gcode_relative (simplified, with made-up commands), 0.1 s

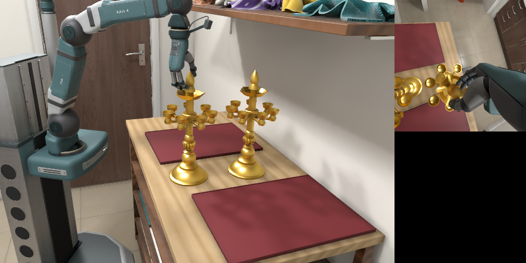R 524 19 365, 27 54 -80, -37 -71 -60, 39, tips 15 20 125, 22 74 125, 4 74 126. Base. Camera 743 -1002 619, -17 91 -39, 98 19 3

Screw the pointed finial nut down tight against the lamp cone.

G91 G1 X1.0 Y0.1 Z0.1 A0.0 B0.1 C12.1 S38.5
